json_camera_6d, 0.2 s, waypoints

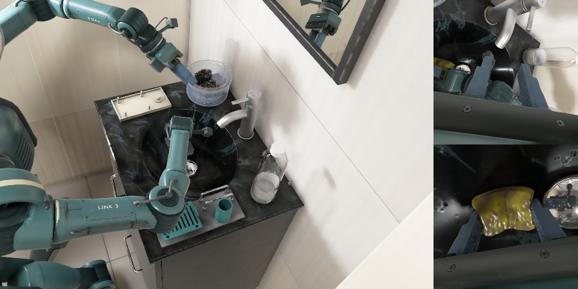R -125 9 1279, -12 27 96, 39 90 -20, 63. L -78 -180 1069, 64 60 48, 45 21 -87, 36. Base. Camera 1758, 9 -62 -78
{"right": {"position": [-0.125, 0.009, 1.279], "rotation": [0.911, -0.351, 0.215, 0.393, 0.897, -0.202], "gripper": 0.063}, "left": {"position": [-0.078, -0.180, 1.069], "rotation": [0.622, -0.771, 0.135, 0.449, 0.210, -0.868], "gripper": 0.036}, "base": [0.000, 0.000, 0.000]}

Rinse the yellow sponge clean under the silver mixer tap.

{"right": {"position": [-0.120, 0.006, 1.251], "rotation": [0.887, -0.425, 0.178, 0.459, 0.851, -0.254], "gripper": 0.062}, "left": {"position": [-0.030, -0.172, 1.071], "rotation": [0.550, -0.828, 0.109, 0.383, 0.135, -0.914], "gripper": 0.036}, "base": [0.000, 0.000, 0.000]}
